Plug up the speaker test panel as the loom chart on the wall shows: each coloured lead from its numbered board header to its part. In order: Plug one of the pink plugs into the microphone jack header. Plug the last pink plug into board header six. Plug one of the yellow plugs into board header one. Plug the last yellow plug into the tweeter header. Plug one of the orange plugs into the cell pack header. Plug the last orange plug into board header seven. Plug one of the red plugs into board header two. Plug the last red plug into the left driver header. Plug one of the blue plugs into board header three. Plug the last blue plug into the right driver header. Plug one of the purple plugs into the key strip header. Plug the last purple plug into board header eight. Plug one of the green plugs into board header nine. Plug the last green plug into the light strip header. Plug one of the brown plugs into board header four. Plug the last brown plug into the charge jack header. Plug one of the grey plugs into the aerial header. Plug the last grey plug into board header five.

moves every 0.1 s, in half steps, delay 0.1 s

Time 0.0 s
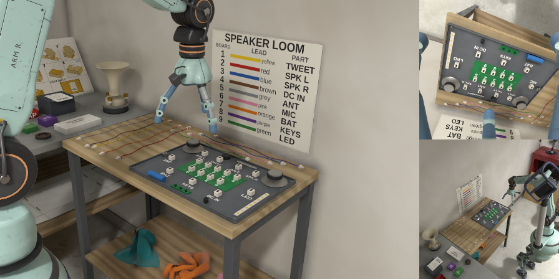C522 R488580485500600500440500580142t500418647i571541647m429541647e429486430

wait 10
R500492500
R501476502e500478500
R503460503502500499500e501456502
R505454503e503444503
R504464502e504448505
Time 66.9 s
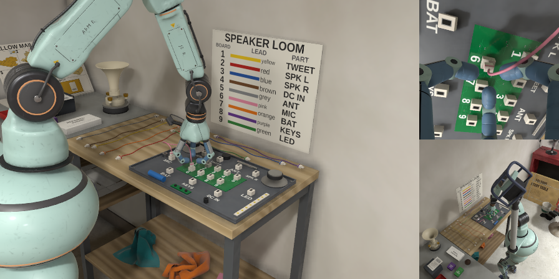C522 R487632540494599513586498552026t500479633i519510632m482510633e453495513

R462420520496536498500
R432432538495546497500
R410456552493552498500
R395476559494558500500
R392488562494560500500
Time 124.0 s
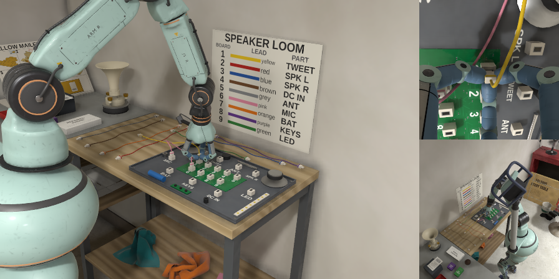C522 R493640553498597523594494534005t500488633i510509634m495503630e458503519

hold
hold
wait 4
R500504500500498500500t500505497i493493495m501499499
R501506502500496500500
R501508502500494500500m502499499
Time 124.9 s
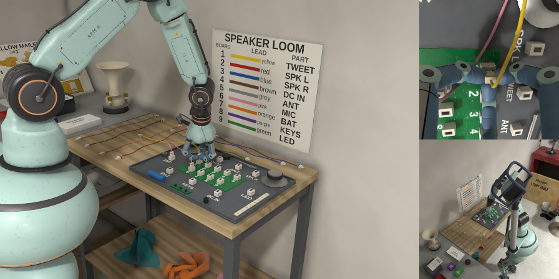C522 R493640553498597523593494535005t500488633i510509634m495503630e458503519

R501508502500494500500t500506497i491492494m503498498
R500510500500500500500t500507496i490491492m505497497
R499510498500506500500i489491491m505497496
R500510500500502500500t500508496
R501510502500496500500
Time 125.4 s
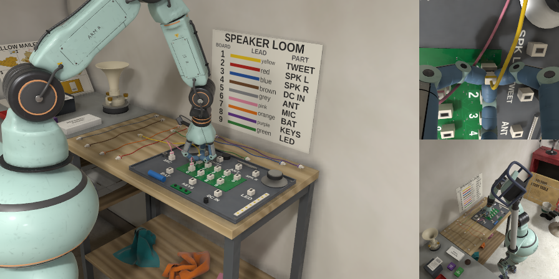C522 R493641553498597523593494536004t500489632i509509633m495503629e459504519

R501510502t500508495i489490491m506496496
R501510502500500500500t500509495i488489490m507496495
R500510503500502500500i487489490m507495495
Rt500510494i487488489m508495494
Ri486488489
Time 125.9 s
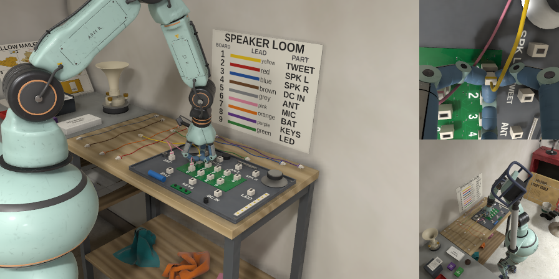C522 R493641553498597523593494536004t500489631i509509632m495503629e459504519

hold
R501508502i486489489
R501504502t500506497i491491493m504497497
R500500500t500499499i499496497m496502501
Rt500494501i506500500m490505503
R498500501t500494501i507500500m489506504
R500496503487504501500t500495502i507500501
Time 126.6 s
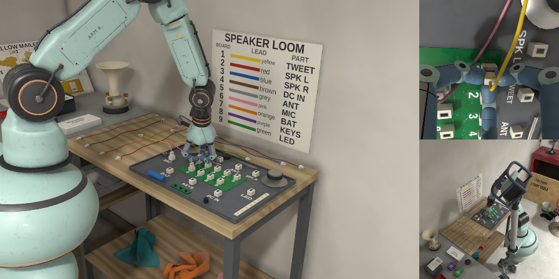C522 R493641553498597523593494537012t500485632i511509632m490506631e459504519

R500494503475510498500t500498501
R501496504469512498500i501500500m499501500
R501496504472510498500
R501496502482506497500
hold
